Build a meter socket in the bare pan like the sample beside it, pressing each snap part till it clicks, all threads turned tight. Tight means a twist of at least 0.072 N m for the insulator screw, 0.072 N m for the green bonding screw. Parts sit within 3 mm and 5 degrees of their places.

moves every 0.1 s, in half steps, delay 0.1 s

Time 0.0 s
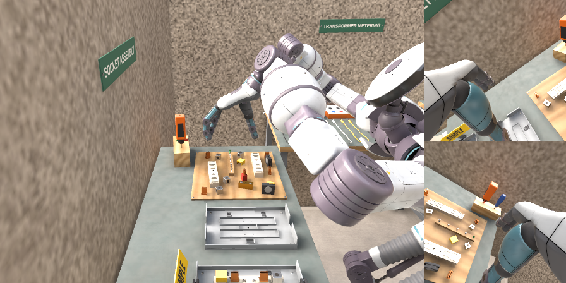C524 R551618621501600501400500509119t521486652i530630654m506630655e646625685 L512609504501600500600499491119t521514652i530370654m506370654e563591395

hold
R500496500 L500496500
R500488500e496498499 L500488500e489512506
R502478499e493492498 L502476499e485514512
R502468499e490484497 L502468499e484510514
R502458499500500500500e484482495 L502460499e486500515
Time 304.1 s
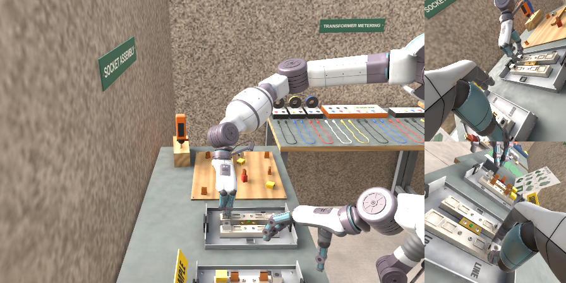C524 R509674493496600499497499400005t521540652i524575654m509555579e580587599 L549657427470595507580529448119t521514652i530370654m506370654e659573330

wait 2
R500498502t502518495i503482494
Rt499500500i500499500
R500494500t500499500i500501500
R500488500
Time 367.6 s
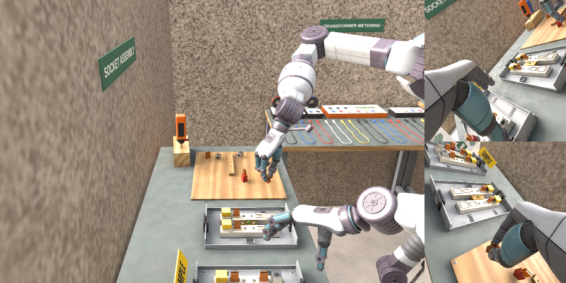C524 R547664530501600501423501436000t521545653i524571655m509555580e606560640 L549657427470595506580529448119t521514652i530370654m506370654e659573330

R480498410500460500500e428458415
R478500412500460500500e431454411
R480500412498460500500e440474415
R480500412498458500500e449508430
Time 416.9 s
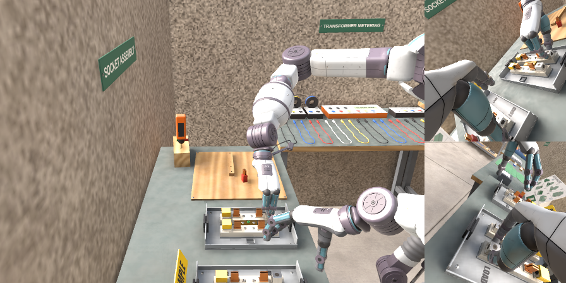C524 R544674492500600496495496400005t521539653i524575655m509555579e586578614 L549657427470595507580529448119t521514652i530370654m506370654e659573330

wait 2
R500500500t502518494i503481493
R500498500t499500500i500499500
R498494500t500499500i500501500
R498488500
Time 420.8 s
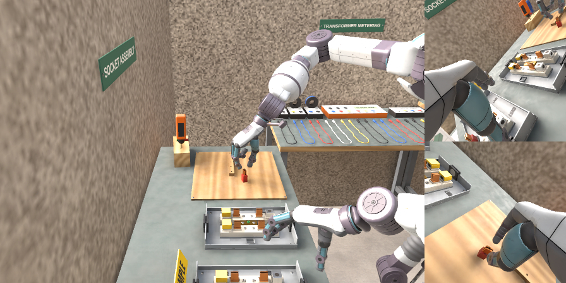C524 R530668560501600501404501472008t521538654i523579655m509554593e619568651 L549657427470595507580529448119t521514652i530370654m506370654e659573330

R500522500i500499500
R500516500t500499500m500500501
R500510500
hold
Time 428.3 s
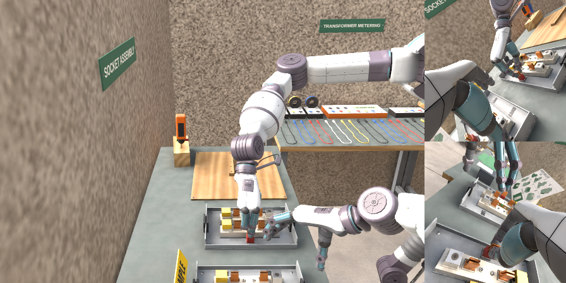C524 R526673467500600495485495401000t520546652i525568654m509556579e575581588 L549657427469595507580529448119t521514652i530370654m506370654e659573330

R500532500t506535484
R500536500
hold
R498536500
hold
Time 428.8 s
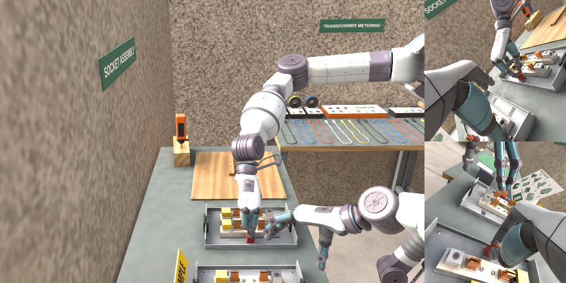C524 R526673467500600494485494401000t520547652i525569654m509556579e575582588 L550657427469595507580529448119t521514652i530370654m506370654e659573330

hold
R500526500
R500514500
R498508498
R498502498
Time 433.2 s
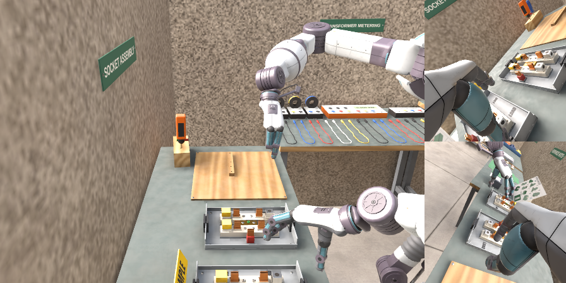C524 R551635526500600500486500401021t521529654i522587655m509554592e611556644 L549657427470595507580529448119t521514652i530370654m506370654e659573330

R500500502
hold
hold
hold
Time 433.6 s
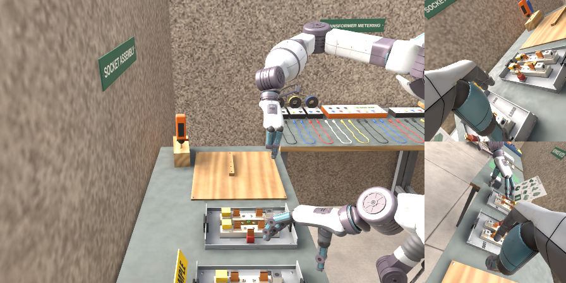C524 R551635527500600500486500401021t521529654i522587655m509554592e611556644 L549657427470595507580529448119t522514652i530370654m506370654e659573330

hold
hold
hold
hold
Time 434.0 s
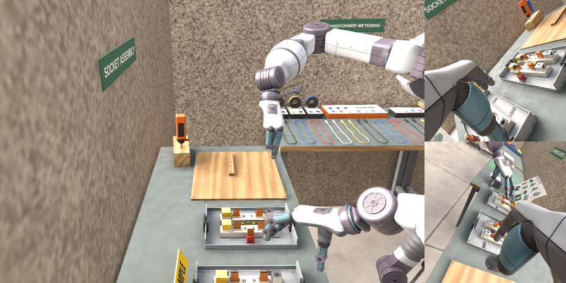C524 R551635527500600500486501401021t521529654i522587655m509554592e611556644 L549657427470595507580529448119t522514652i530370654m506370654e659573330

hold
hold
hold
hold
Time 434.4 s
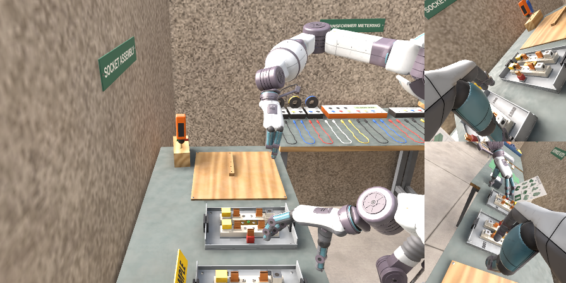C524 R551635527500600500486501401021t521529654i522587655m509554592e611556644 L549657427470595507580529448119t521514652i530370654m506370654e659573330

done
